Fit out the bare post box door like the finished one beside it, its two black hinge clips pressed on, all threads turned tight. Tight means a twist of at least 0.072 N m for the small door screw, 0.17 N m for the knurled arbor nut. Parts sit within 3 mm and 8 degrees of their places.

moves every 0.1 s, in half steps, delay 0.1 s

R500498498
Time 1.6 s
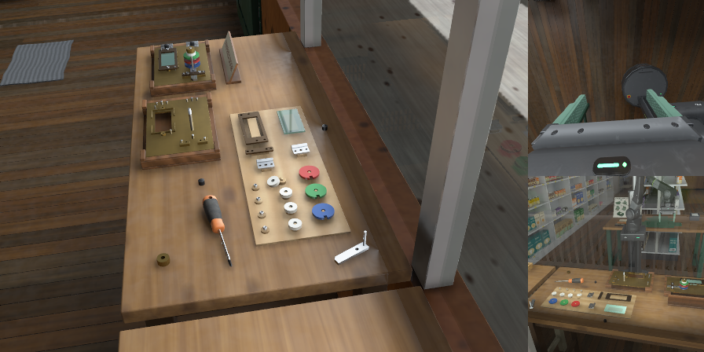C537 R254653591500600500523500403110e209550524

R506496513
R517492535
R530488561
R541486580
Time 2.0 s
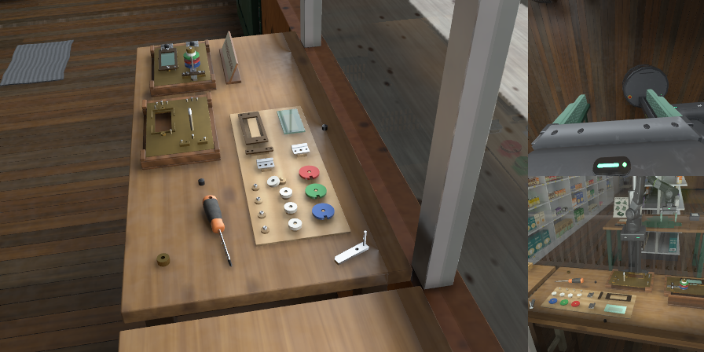C537 R257651596500600500523500403110e210551527

R546484589
R546482589
R538484576
R529488556
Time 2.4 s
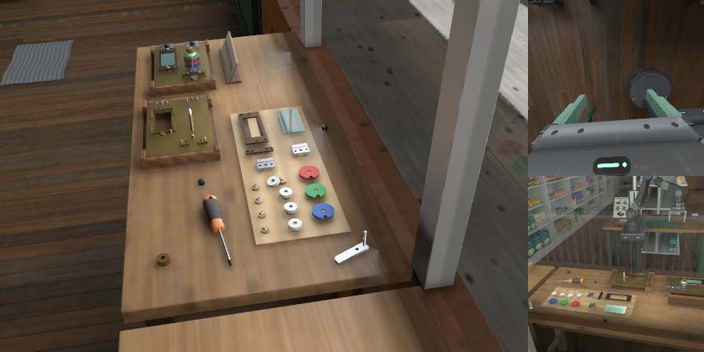C537 R267648615500600499523499403110e217558542

R516492532
hold
hold
hold
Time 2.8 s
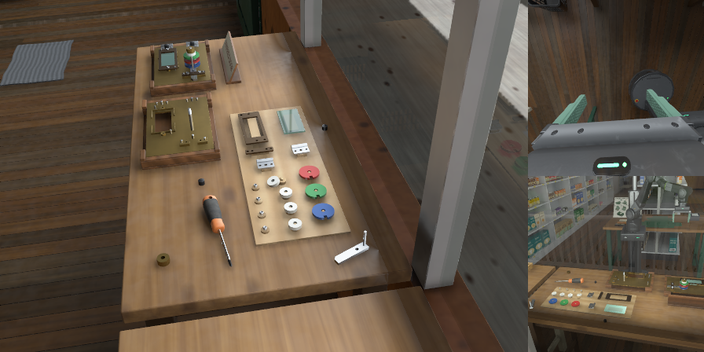C537 R270647622500600499523500403110e220562548

R500498498
hold
E501503
E507519
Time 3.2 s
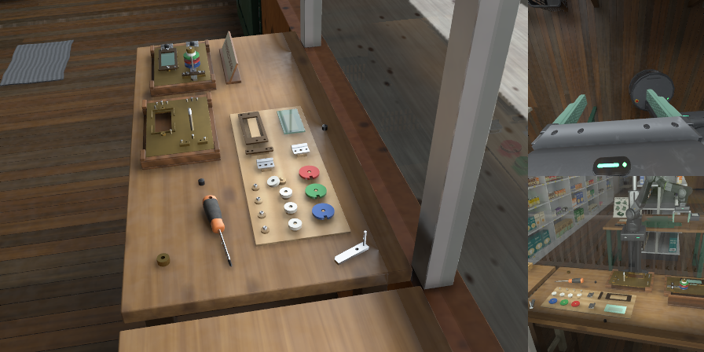C537 R270647622500600500523500403110e220562548

E515541
E521555
E519550
hold
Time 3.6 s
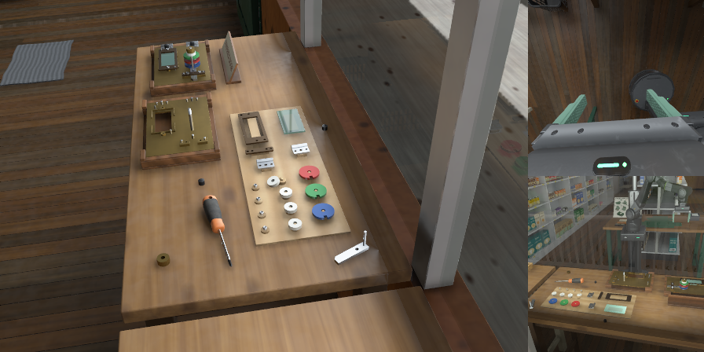C537 R270647622500600500523500403110e220562548

hold
hold
hold
hold
hold
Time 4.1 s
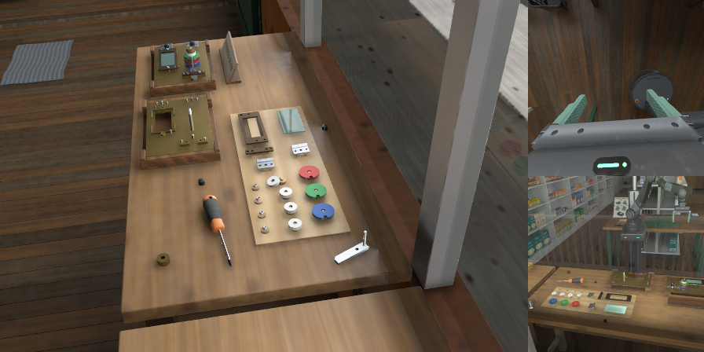C537 R270647622500600500523500403110e220562548

hold
B502500500
B506500500
B513499499
B521498498
B529498498
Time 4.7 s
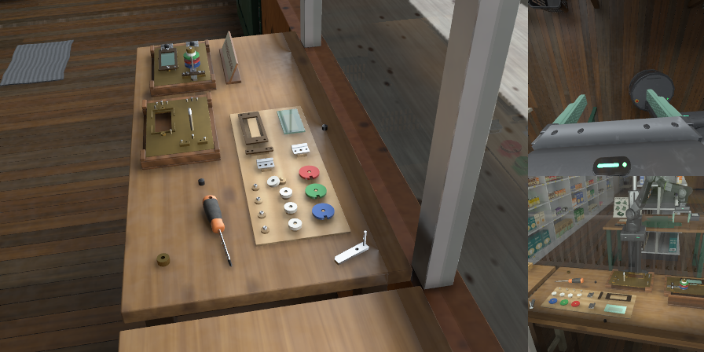C537 R272647622500600500522500403110e223562549

B535498498
B541497497
B546496497
B552496496
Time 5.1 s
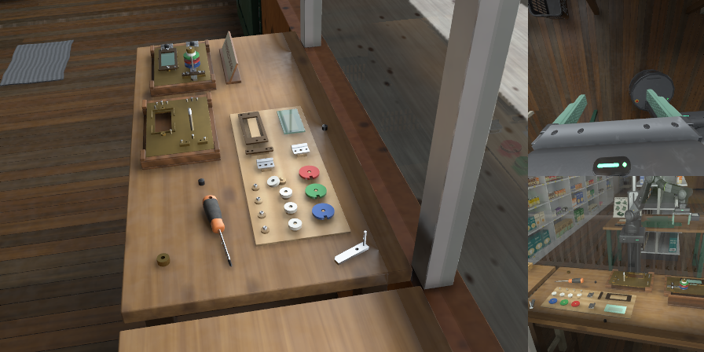C537 R288647624500600500522500402110e237562551

B556496496
B561496496
B564495496
B568495495
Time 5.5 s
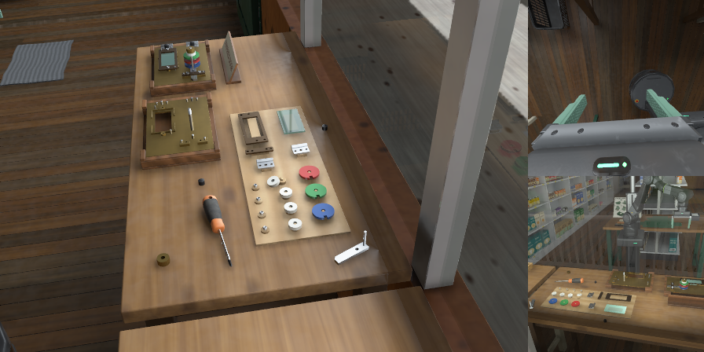C537 R313647626500600500521500402110e262562553

B570495495
B571495495
B572495495
B572495495
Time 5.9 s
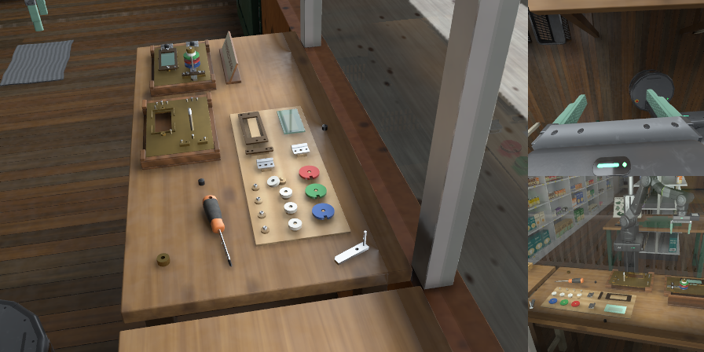C537 R345647629500600500519500402110e293562557

R498498498 B572494495
B571494495
B569495495
B566496495
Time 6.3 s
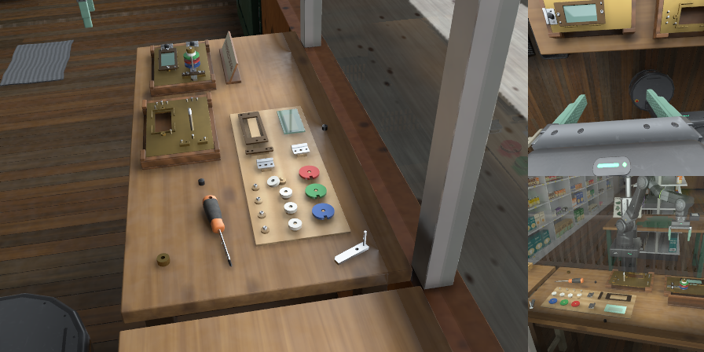C537 R378647631500600500518500402110e325562560

B562496496
B558496496
B553496496
B548496497
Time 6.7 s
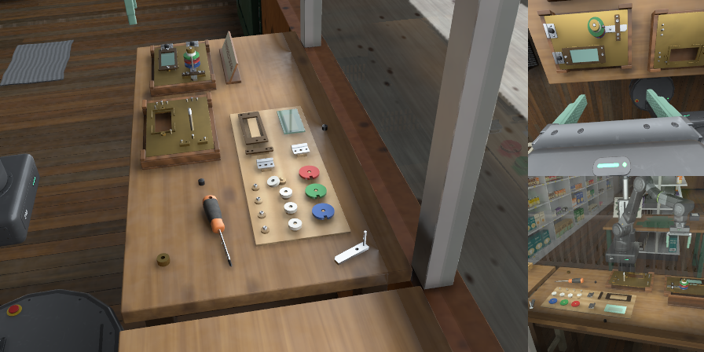C537 R407647632500600500516500401110e352562562

B543497497
B537497497
B531498498
B524498499
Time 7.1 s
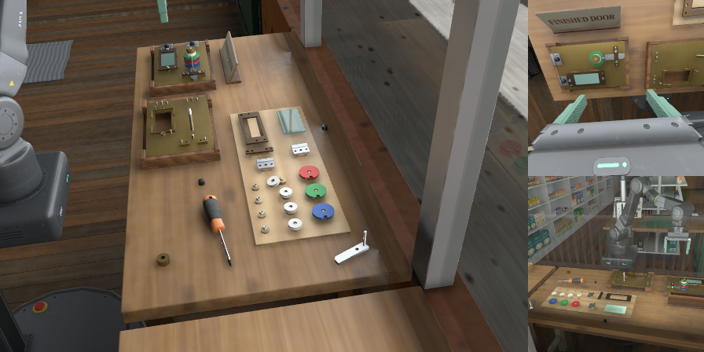C537 R428647633500600500515500401110e372562563

B517499499
B509499499
hold
hold
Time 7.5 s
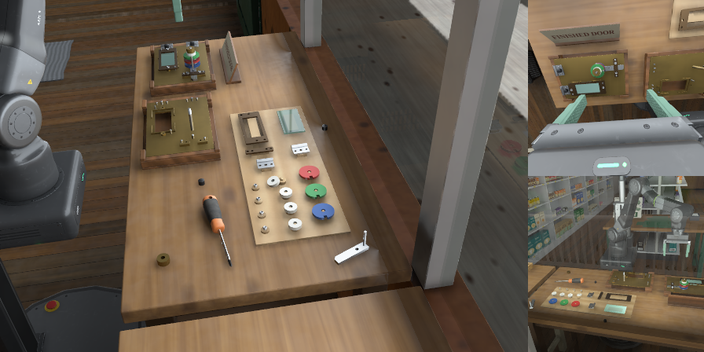C537 R436647633500600500515500401110e380562564

hold
hold
hold
R498498498
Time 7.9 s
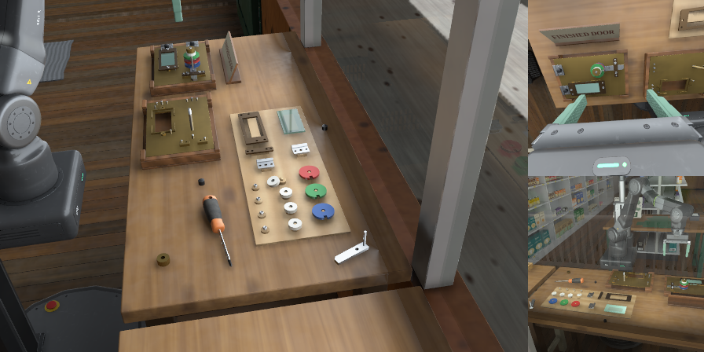C537 R435647633500600500515500401110e380562564

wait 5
R497496495
hold
hold
hold
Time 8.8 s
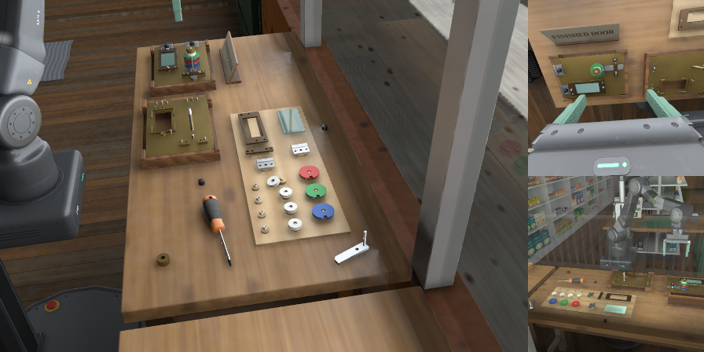C537 R435647633500600500515500401110e380562563

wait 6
B500496500
B500485500
B500475500
B499473500
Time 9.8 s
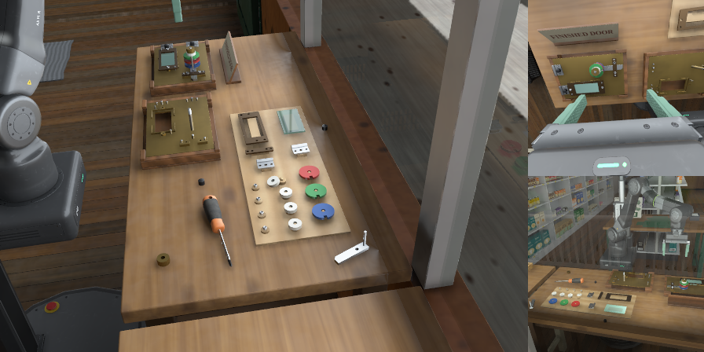C537 R435647632500600499515499401110e380562561

B499483500
hold
hold
hold
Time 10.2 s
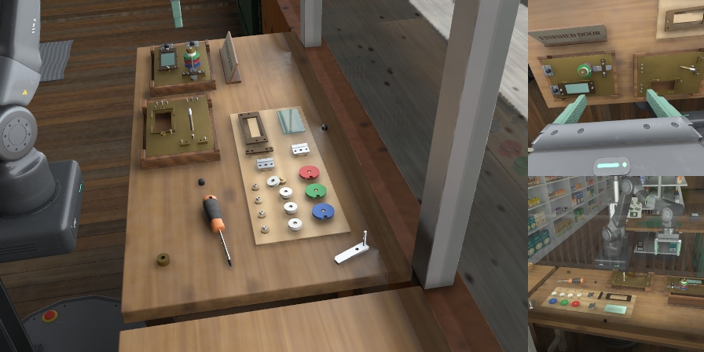C537 R436646622500600500515500401110e381562553

hold
hold
hold
hold
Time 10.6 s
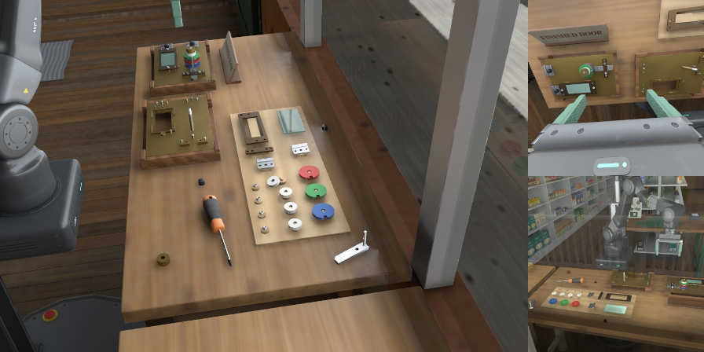C537 R436647623500600500515500401110e381562554

hold
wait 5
R510486477
R523474453500496500460
R539474427500480500460
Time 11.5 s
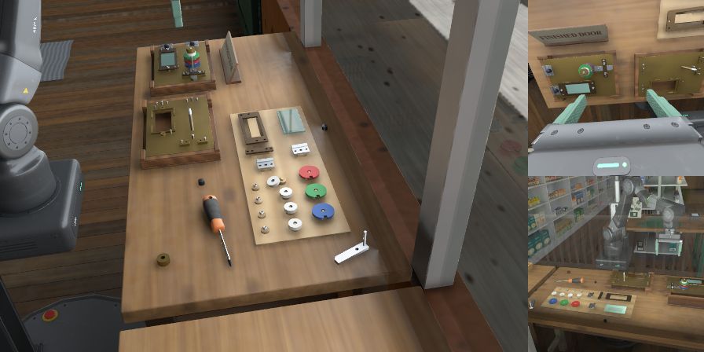C537 R437646622500600500515500401110e381561553

R548484412500460500460
R553490403500448500460
R555492403500444500475
R553496403500448500500
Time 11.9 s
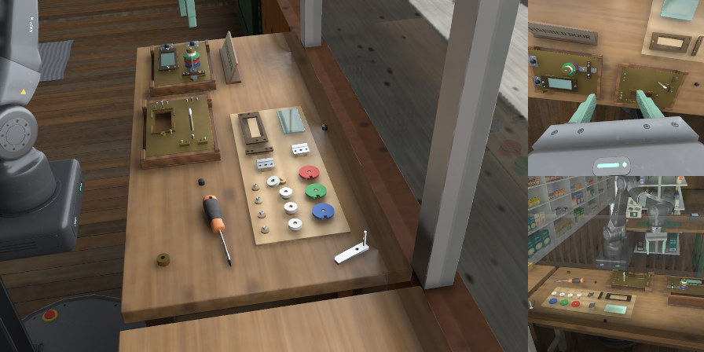C537 R447642604500600500540500408070e383557543

R553498401500452498500
R553498401500454498500
R554498401498454500500
R554500401498454500500
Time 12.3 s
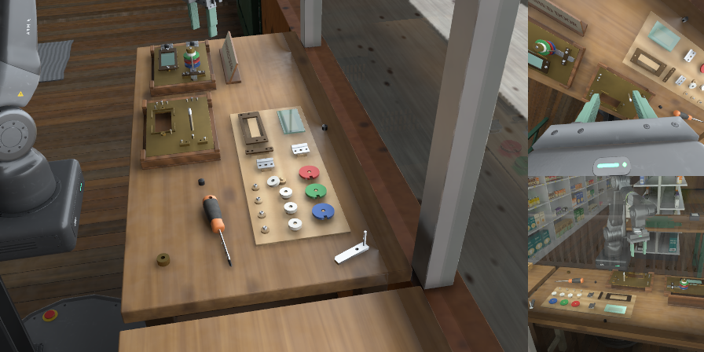C537 R459642584500600501570500429060e386555534

R553498403500456498500
R554498401500456498500
R554500401498454500500
R553510403498452500500
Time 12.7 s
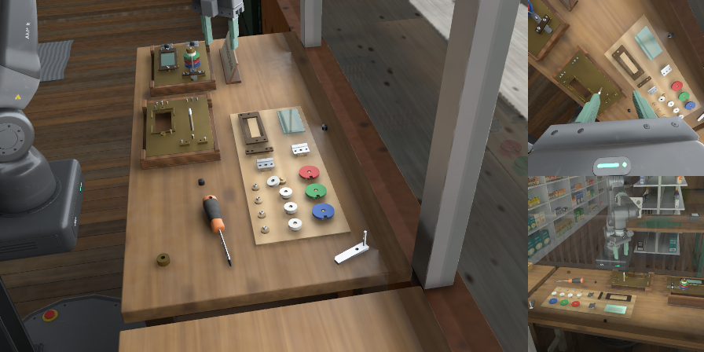C537 R471642563500600501590500456060e390554527

R553520407500450498500
R550536411500448498500
R545550416500448500500
R537562429498456500500
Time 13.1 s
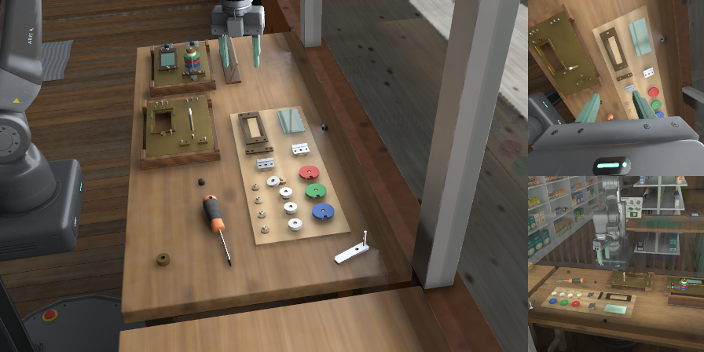C537 R483646542500600501600500492060e398556522

R529570442498470498500
R521576457500484498500
R517580466
R514584474
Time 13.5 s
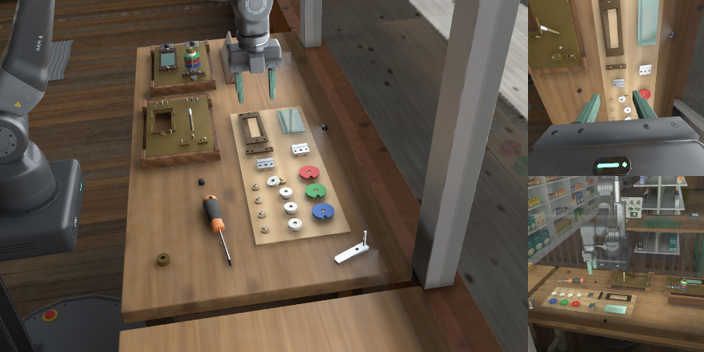C537 R490662529500600501599500516060e408561520

R509586481
R504586486
R503584492
R501572496
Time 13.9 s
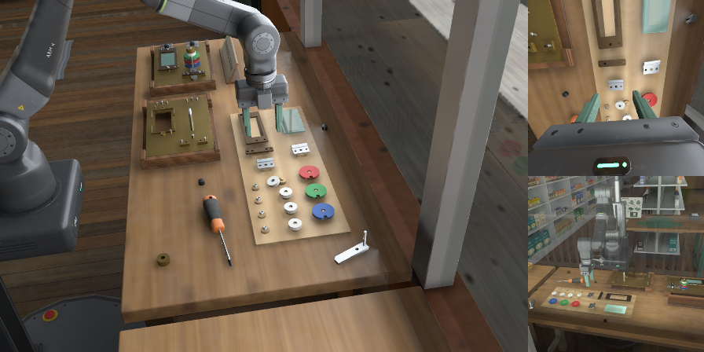C537 R493681525500600501599500516060e418568520

R498554498
R498528500
R498510500
hold
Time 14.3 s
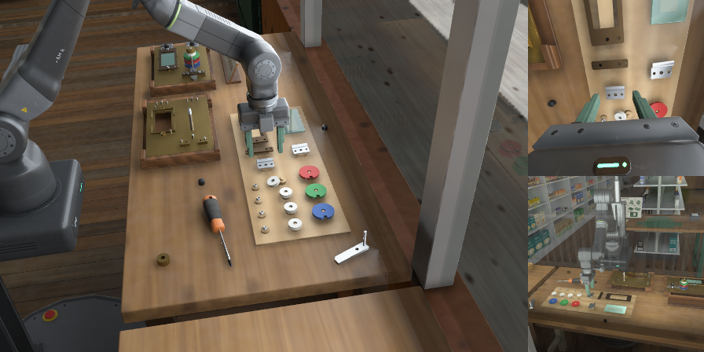C537 R493693524500600501599500516060e424573522

hold
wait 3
R498498502
hold
hold
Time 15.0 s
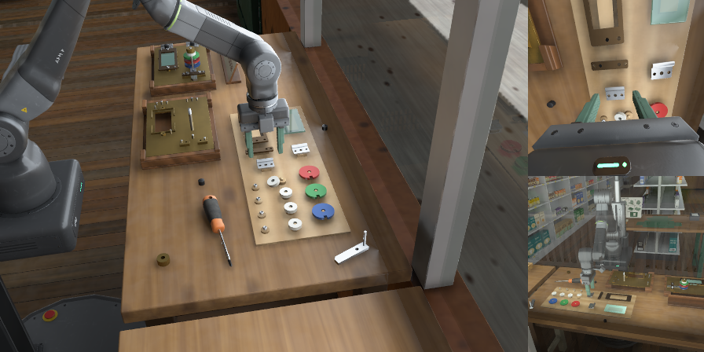C537 R493693525500600501599500516060e424573522

R498498500
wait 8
R497512493498502500494
R498526490498504500500
R497530491
R497526495
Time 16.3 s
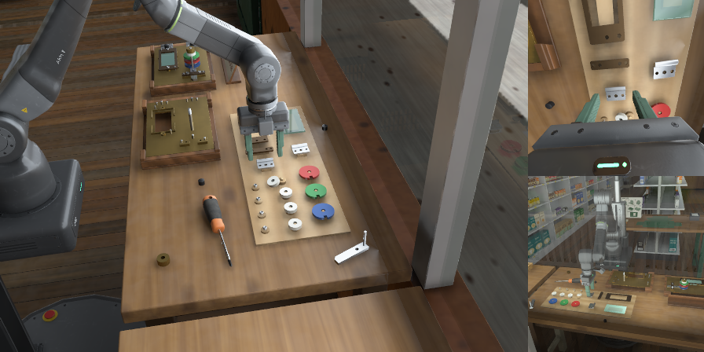C537 R493696524500600500599500515060e425574522

R498518500
R500508500
R498502500
hold
